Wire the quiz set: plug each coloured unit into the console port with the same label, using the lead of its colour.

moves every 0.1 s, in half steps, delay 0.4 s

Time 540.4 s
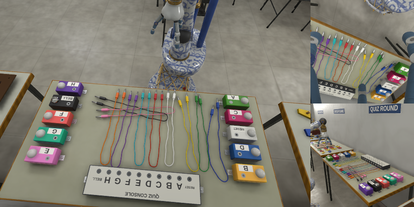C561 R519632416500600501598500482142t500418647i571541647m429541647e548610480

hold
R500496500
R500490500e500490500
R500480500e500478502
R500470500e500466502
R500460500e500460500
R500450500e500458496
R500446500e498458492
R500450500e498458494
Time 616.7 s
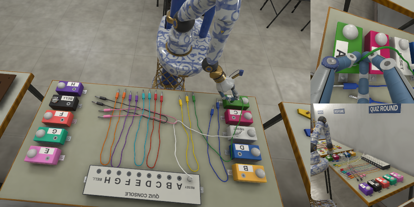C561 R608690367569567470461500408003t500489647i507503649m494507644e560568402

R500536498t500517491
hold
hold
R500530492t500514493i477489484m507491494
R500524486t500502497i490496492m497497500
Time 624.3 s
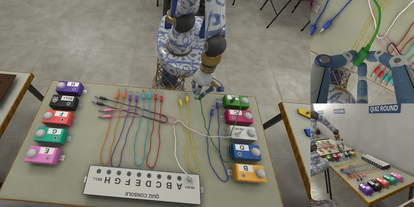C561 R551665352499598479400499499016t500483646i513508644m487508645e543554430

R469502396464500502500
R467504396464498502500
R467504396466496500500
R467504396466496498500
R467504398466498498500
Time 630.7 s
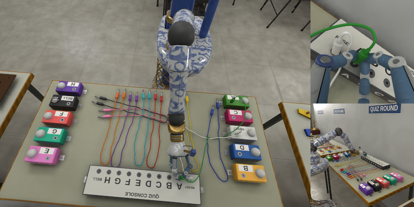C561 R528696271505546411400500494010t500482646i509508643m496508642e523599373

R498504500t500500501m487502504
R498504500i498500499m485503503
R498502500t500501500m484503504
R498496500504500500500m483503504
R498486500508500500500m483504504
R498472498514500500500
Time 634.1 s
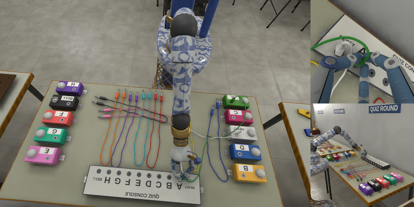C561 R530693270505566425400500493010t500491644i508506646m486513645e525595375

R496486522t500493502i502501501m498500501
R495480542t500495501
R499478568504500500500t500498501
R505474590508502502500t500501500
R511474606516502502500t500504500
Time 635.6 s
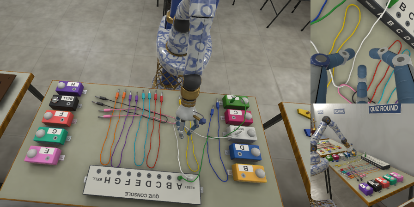C561 R536686319497586450400496498031t500476647i520511647m480511647e540566400

R529528600534502494500
R529542598534502494500
R529552598534500496500
R527556586530500498500
R521554570524502498500
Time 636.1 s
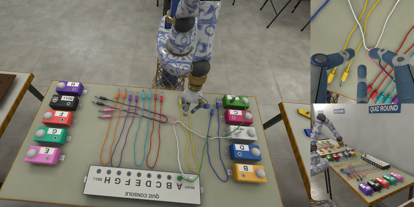C561 R544687347497597477400497500031t500476647i520511647m480511647e544560411

R513544548516502498500
R508530526
R504516510504500500500
hold
hold
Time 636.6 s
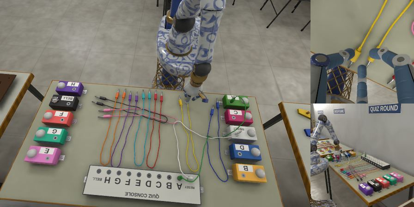C561 R550700371500600503400500501031t500476647i520511647m480511647e546563405

hold
R496502504
R494508508500498500500
R490514512500496500500
R488520514500496500500
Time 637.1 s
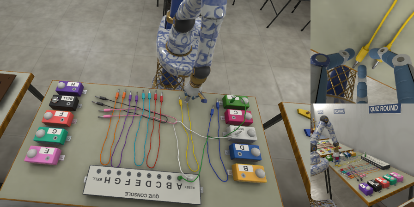C561 R551704375500600507400500502031t500476647i520511647m480511647e547566401

R492524512
R496524506498498500500
R500518502
R500510500t500503500i497498500m504498500
R500506500t500508500i492496500m508496500
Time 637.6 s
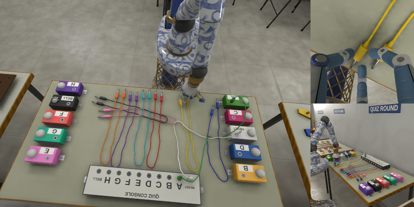C561 R549707377500600507400500499031t500476647i520511647m480511647e546567400

Rt500512500i490494500m510494500
R500506502t500503499i496498499m505497498
R500506502502500500500t500508495i490494494m512493492
Rt500514491i483490488m519488486
Rt500517491i481489488m520488487
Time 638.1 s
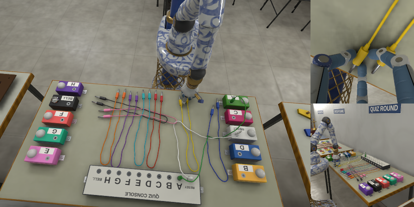C561 R549711378500600506400500499022t500481647i516509647m484509647e546569396

Rm517488489
Ri484489490
hold
Ri485489490m516487489
hold
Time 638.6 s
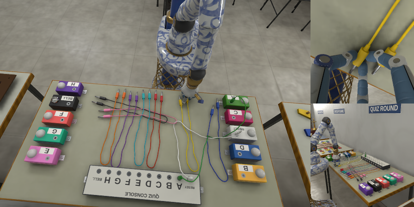C561 R549711378500600507400500499015t500482646i512508644m488508645e546570396

R500492502
R500478502m515487489
R500454500t500517492i486488491
R502434494498500498500t500516492i483489489m518489488
R508418482492502496500
R516410468488502494500
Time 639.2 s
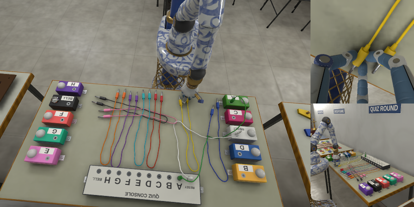C561 R549710378500600507400500499015t500482646i512508644m488508645e546569396

R527412452482502492500
R531418440478504492500
R535424430474506490500
R539432427472506488500
R539448425468506490500
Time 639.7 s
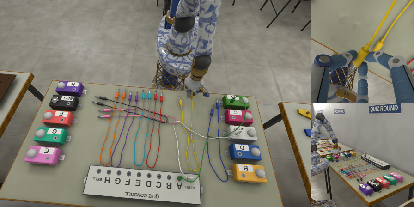C561 R552691373503600500400503499014t500482646i511508644m489508645e544559413

R543464421466508490500
R545482419466506490500
R545494417464504492500
R543502417464502496500
R545504417462500497500m516488489
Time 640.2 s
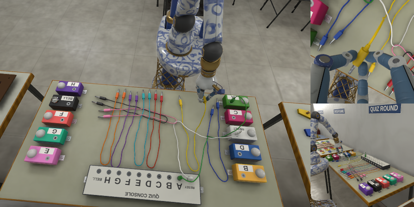C561 R562673353511596474401512503014t500482646i511508644m489508645e543555425

R545504417462498497500
R543504419462494499500
R543506417460490503500m517489488
R543508415460490505500e549540445
R545512411462488503500e549550439
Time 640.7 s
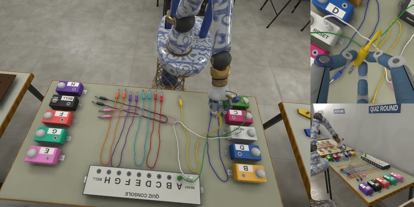C561 R574672330515583446402518500014t500482646i511508644m489508645e548558417

R545516409464488504500e543558433
R543522407464488504500e537566428
R543524405466486504500e533574428
R541526407466486502500
R537528412464488500500
